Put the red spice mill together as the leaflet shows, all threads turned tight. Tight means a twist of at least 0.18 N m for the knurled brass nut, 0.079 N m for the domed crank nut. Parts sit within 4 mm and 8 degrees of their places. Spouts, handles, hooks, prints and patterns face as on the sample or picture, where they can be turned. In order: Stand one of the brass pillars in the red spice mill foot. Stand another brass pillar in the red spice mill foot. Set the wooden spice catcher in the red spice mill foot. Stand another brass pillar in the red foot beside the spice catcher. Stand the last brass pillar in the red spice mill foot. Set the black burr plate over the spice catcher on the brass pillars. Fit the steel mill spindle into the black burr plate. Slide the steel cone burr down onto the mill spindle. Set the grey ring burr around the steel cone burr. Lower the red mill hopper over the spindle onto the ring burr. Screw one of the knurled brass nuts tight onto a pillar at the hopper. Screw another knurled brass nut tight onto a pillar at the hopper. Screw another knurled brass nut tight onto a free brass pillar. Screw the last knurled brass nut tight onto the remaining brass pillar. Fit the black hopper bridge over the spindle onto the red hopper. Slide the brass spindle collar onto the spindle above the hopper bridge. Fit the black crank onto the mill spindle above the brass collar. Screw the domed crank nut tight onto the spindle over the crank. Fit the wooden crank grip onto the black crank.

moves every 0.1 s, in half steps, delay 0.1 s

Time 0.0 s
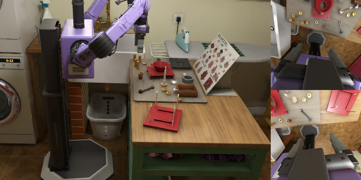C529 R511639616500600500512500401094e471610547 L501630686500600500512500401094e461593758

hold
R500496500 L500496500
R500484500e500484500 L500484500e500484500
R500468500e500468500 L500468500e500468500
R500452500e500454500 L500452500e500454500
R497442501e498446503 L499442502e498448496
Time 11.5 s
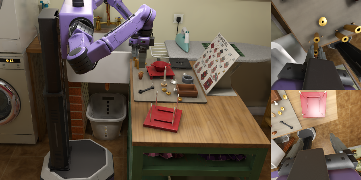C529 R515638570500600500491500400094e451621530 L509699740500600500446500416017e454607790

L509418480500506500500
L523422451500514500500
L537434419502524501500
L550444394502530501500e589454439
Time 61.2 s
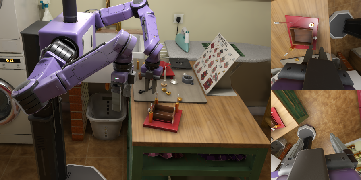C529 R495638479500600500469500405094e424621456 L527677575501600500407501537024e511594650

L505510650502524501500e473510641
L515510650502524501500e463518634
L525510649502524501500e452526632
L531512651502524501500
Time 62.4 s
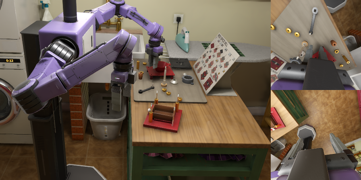C529 R495638479500600500469500405094e424621456 L534681657500600499431501573024e478609714

L467510646502522501500
L455510643503522499500
L444510641502522501500
L435510637502522501500
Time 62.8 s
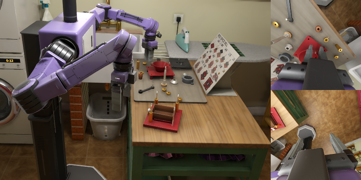C529 R495638479500600500469500405094e424621456 L528682684501600499442501581024e456620722

L433516628502522501500e392550495
L437524612502520501500e407544488
L453536581503514502500
L473548544
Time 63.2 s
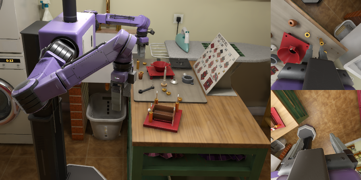C529 R495638479500600500469500405094e424621456 L517685706501600499453501588024e436630722

L489548517
L498532503
L500514500
hold
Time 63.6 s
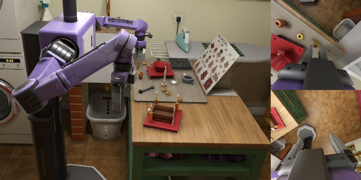C529 R495638479500600500469500405094e424621456 L515692709500600500455500589024e432633721

hold
hold
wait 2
L498518499500500500508
L497534498
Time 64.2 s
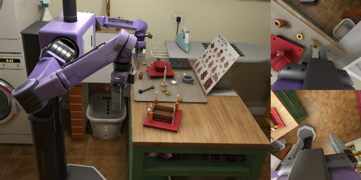C529 R495638479500600500469500405094e424621456 L514692709500600500455500589024e432633721

L498546499
L500544500
L500530500
hold
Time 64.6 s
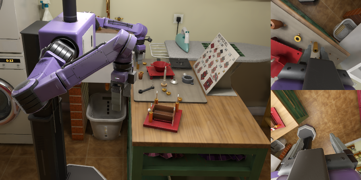C529 R495638479500600500469500405094e424621456 L514700709499600500455500589032e432633721

hold
hold
L500500500
L500500500500500500468
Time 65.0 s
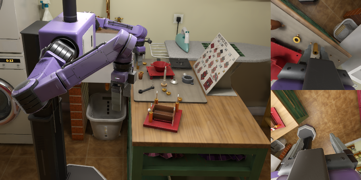C529 R495638479500600500469500405094e424621456 L514701709500600500455500589032e432633721

hold
L500500500
hold
L500498500
L500484500
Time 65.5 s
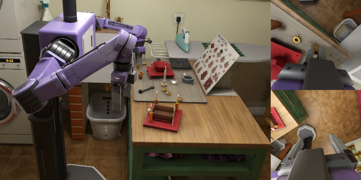C529 R495638479500600500469500405094e424621456 L514701709500600500455500589017e432633721

L500464500
L500434500
L500412500
L502400497500502500500
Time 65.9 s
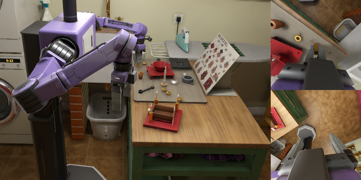C529 R495638479500600500469500405094e424621456 L514695709500600500455500589017e431633721

L507402490500504500500
L527420467500512500500
L548440439500522500500
L569464409499534502500
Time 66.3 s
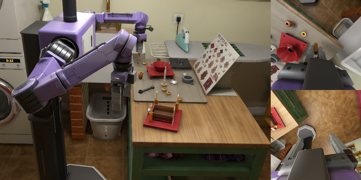C529 R495638479500600500469500405094e424621456 L516678707500600500457500590017e433630722

L578478388499540502500
L573486373500542500500
L563488364499542497500
L548488357499542497500
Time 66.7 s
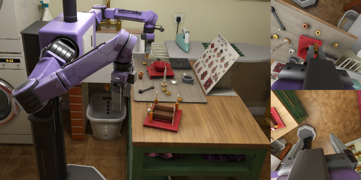C529 R495638479500600500469500405094e424621456 L529673688499600500479499598017e453620723

L536488353498542499500
L524488350498544499500
L517488350497544501500
L517488350498546499500
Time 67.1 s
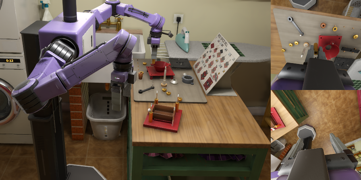C529 R495638479500600500469500405094e424621456 L536671662500600501506499600017e473610716

L521488350498546499500e600462420
L529488356498544499500e596472410
L534488366497542501500e587482407
L531490396498532499500
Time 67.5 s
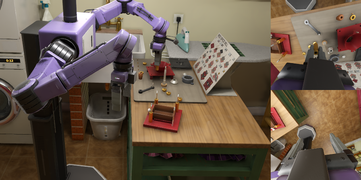C529 R495638479500600500469500405094e424621456 L540669634500600501534499594017e492602702

L524494429498522499500
L512496465498512499500
L504498486
hold
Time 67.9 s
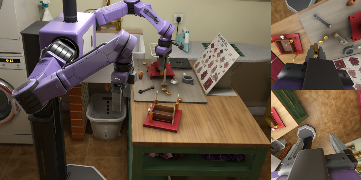C529 R495639479500600500469500405094e424621456 L545667619499600501549500587017e501600690

hold
hold
B500500499
B502500491
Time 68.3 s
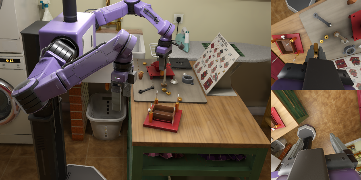C529 R495638479500600500469500405094e424621456 L545667619500600500550500587017e502600690

B504500476
R498500499 B507500458
B510499444
L502498494 B512499436
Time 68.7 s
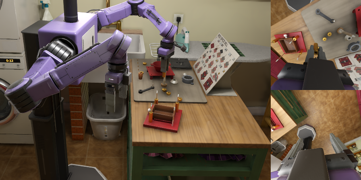C529 R489638475500600500463500407094e416621456 L548667611500600500555500583017e509600684

R499502494 B512499434
R498500499 B512499436
B511499442
B508500454
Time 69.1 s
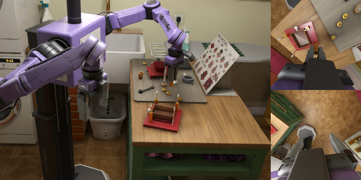C529 R470639461500600500445500416094e395622458 L554667583500600500571500571017e531600663

L499500502 B505500470
R501498503 B502500486
R502498504 L498500506
hold
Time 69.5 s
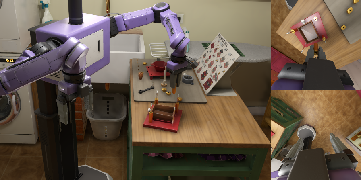C529 R459639456500600500437500422094e384622460 L555667569500600500577500563017e540600651

hold
L500498500
hold
hold
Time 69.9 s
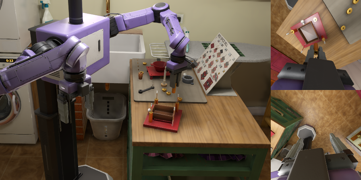C529 R459638457500600500437500422094e384621460 L555667570500600500577500564017e540600652

hold
hold
L498492463500512500500
L498482424500522500500
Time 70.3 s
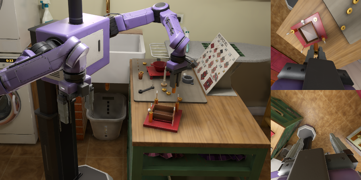C529 R459638457500600500437500422094e384621460 L555667570500600500577500564017e540600652

L496476394500530500500
L495478388498532499500
L495488410498526499500e503508417
L498498438498518499500
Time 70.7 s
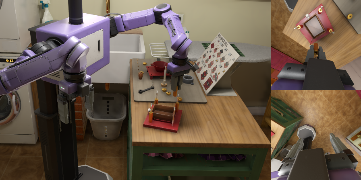C529 R459639457500600500437500422094e384621460 L555664554500600501586500550017e541598636

L500510471498510499500
L501514488
L501512498
L498508499
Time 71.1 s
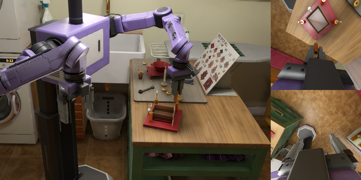C529 R459638457500600500437500422094e384621460 L555665546500600500591500542017e541600628

hold
hold
hold
hold
L502500501
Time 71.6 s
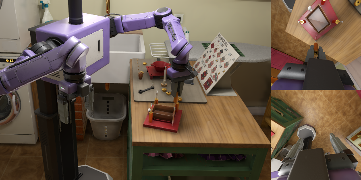C529 R459638457500600500437500422094e384621460 L554666546500600500591500542017e541601628

hold
hold
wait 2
L499510502500500500507
L500522500
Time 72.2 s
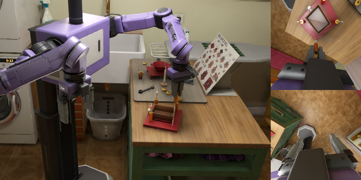C529 R459638457500600500437500422094e384621460 L555666546500600500591500542017e541601628

L500532500
L500532500502500501500
L500528500
L500526500500500500500
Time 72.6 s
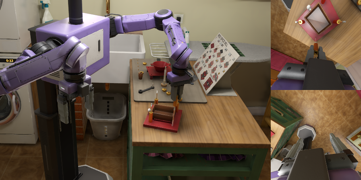C529 R459638457500600500437500422094e384621460 L555672546500600501591500542018e542603628

L500540500
L499560502e505532496
L499578502e506544492
L500584500e504548493
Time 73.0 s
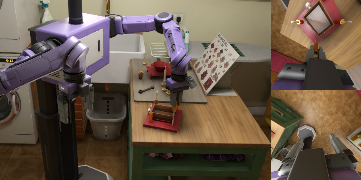C529 R459638457500600500437500422094e384621460 L555680546500600501591500542018e542606627

L500586500
L500582500
L500564500
L498540499
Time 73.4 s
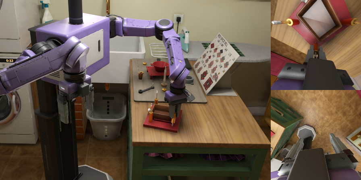C529 R459638457500600500437500422094e384621460 L555696546500600501591500542018e543615625

L500518500
hold
L499500502
hold
hold
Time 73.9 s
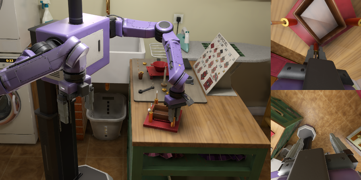C529 R459638457500600500437500422094e384621460 L554700546500600500591500542018e543617624

L500502500500500500510
L500502500500500500507
hold
hold
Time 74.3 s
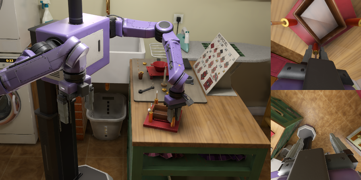C529 R459638457500600500437500422094e384621460 L554700546500600500591500542026e543617624

L500496500
L500482500
L502462501
L502434501e501474513
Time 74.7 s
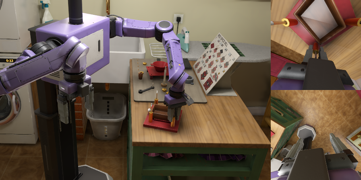C529 R459638457500600500437500422094e384621460 L554698546500600500591500542025e543617624

L499412502
L498400506500496500500
L502406518502488501500
L510438560502462501500
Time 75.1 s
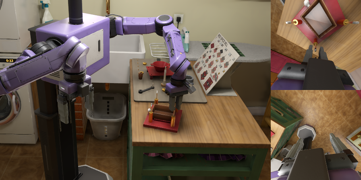C529 R459638457500600500437500422094e384621460 L554682546500600500590500544025e543610627

L519472604502432501500e497472597
L526496638499410502500
L528506652499400502500
L526510655500398500500
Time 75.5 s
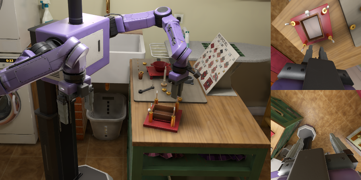C529 R459639457500600500437500422094e384621460 L558677565500600500564500577025e542603642

L524510654502398501500e460498627
L524508651502398501500e451512626
L526510652502398501500
L526510655502398501500
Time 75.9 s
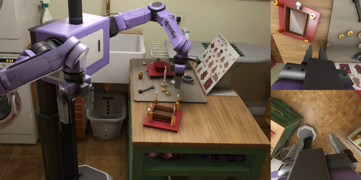C529 R459638457500600500437500422094e384621460 L563678593500600499504501600025e535603667

L528510656502398501500
L526510655502398501500
L527510653502398501500
L526510652502398501500
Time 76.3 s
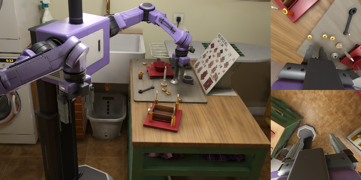C529 R459638457500600500437500422094e384621460 L568679621500600499443501582025e522609687

L526510655503398502500
L525512657503398502500
L526510655503398502500
L528510656503398499500
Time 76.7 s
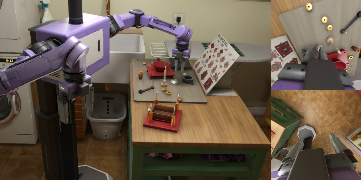C529 R459638457500600500437500422094e384621460 L573681649500600498405500531025e507621699

L528510656503398499500
L527510658503398502500
L525510657503398502500
L527508658502398501500
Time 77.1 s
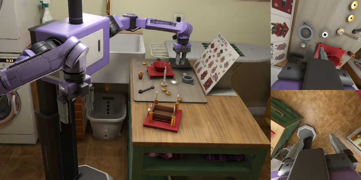C529 R459638457500600500437500422094e384621460 L578682677499600499405499468025e498628702

L527510658503398499500
L527508658503398499500
L526508655504398501500
L526510652504398501500
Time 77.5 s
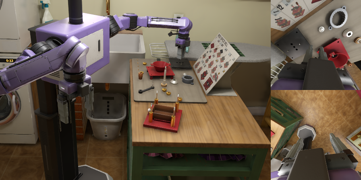C529 R459638457500600500437500422094e384621460 L582684705500600498443498418025e498627703

L524516644503404502500
L520530617503424499500
L515542585504448498500
L509554547504472498500
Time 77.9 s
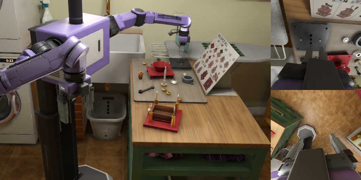C529 R459638457500600500437500422094e384621460 L586688728499600498495498400025e509620698

L506554523504488498500
L503542509
L502524504
hold
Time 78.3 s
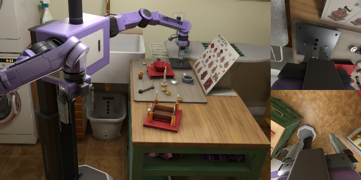C529 R459638457500600500437500422094e384621460 L587697732500600499504499400025e517619692

hold
hold
hold
hold
L500500500500500500525
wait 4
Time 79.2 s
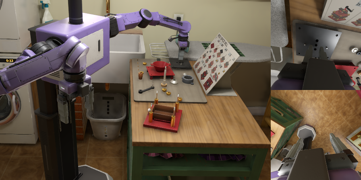C529 R459638457500600500437500422094e384621460 L587698732500600500504500400025e518619691

hold
hold
hold
L500508500
L500522500
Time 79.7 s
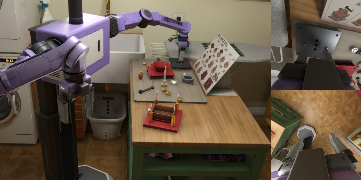C529 R459638457500600500437500422094e384621460 L587698732500600500504500400050e518619691

L500532500
L500534500
L501528498
hold
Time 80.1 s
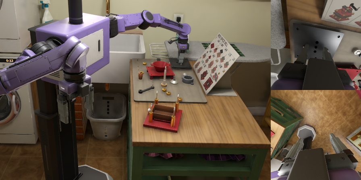C529 R459638457500600500437500422094e384621460 L587703732500600500503500400050e520622689

hold
hold
L500498500500500500518
L500498500
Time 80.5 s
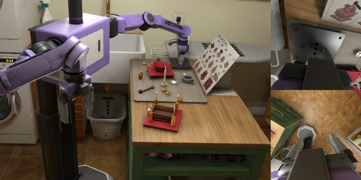C529 R459638457500600500437500422094e384621460 L587705732500600500503500400050e521623688

L500498500
hold
L500496500
L500494500
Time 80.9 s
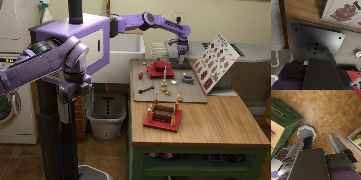C529 R459638457500600500437500422094e384621460 L587705732500600500503500400059e521623688

L500482500
L500464500
L498436499
L498414499
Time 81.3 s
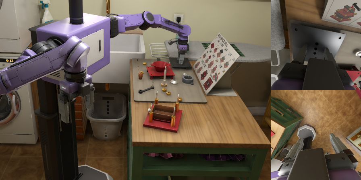C529 R460638457500600500437500422094e384621460 L588703732499600500503500400059e520621689

L497402498
L498402496
L499408487
L497416476
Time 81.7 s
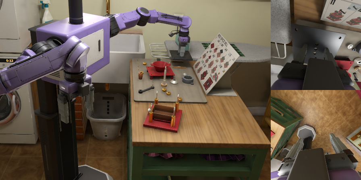C529 R459638457500600500437500422094e384621460 L587688732499600500504500400059e514617694

L492428461500502500500
L488438446
L485450425501504498500e461534522
L482460408501506498500
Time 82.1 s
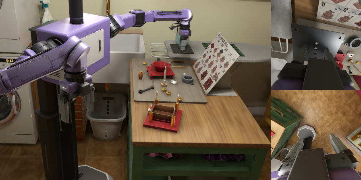C529 R460638457500600500437500422094e384621460 L586676727499600500503500400059e507621699

L478472393501506498500
L474482381498506499500
L472488373498508499500
L472490370498508499500
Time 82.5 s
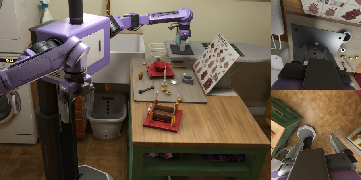C529 R460638457500600500437500422094e385621460 L583672709500600501500501400059e499628702

L472490370500508500500
L472490370500508500500
L472490370499508502500
L470490369497508501500
